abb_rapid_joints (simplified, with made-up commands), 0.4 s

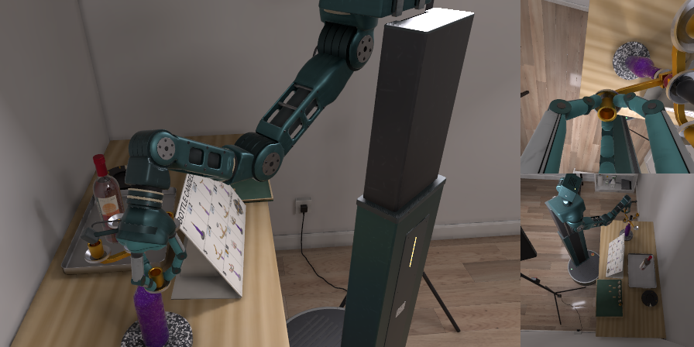R joints -89 52 71 21 -88 153, 53 589 321, 0 0 -100, 53 -85 0, 23, tips 0 -19 152, 17 10 152, -19 11 151. Torso joints 729. Base. Camera -511 856 901, 61 -59 -52, -70 -71 -2
MoveAbsJ [-88.8,51.8,70.8,20.6,-87.5,152.8], v10, fine, tool0;
g_MoveTo 23.4;
Set_thumb [0.0,-18.7,151.7];
Set_index [17.0,9.8,151.5];
Set_middle [-18.8,10.8,151.3];
Set_torso [729.3];
Set_base [0.0,0.0,0.0];

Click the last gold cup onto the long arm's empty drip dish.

MoveAbsJ [-87.2,55.5,71.8,21.0,-91.6,153.9], v100, fine, tool0;
g_MoveTo 37.5;
Set_thumb [0.0,-26.8,152.8];
Set_index [22.7,12.9,152.0];
Set_middle [-23.6,13.5,152.4];
